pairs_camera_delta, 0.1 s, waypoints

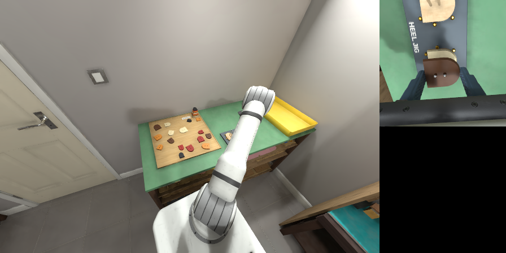R 423 -4 969, 0 71 71, -35 -66 66, 61. Base. Head -25 45. Camera 1578, 0 -71 -71

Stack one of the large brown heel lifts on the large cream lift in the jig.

position x=+0 y=+21 z=+20 rotation rx=+0.1 ry=+0.4 rz=+0.3 grip=-8 | base forward=+1 left=+0 turn_left=+0.0 | head pan=-0.8 tilt=+0.1
